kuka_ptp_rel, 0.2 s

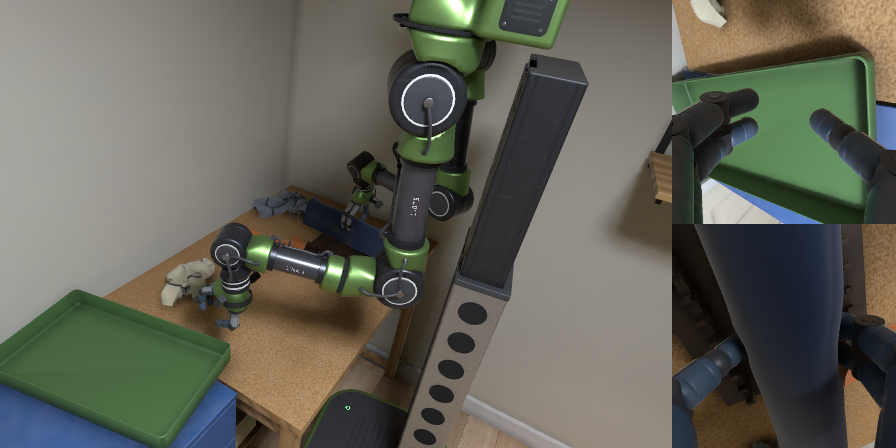R joints 28 -18 107 -25 -86 -96, 310 -354 110, 9 24 -97, 35 90 26, 53, tips 0 -33 145, 12 36 147, -12 39 147. L joints 17 -11 110 -4 -105 -34, 437 297 172, 52 -14 -84, -81 22 -54, 36, tips 0 27 145, 12 -26 146, -12 -26 147. Torso joints 816. Base. Camera -34 956 939, 25 -81 -52, -92 -37 13

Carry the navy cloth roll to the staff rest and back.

R: PTP_REL {A1 5.63, A2 1.69, A3 -1.70, A4 -0.06, A5 4.09, A6 -8.93}
R: GRIP(9.7)
L: GRIP(36.0)
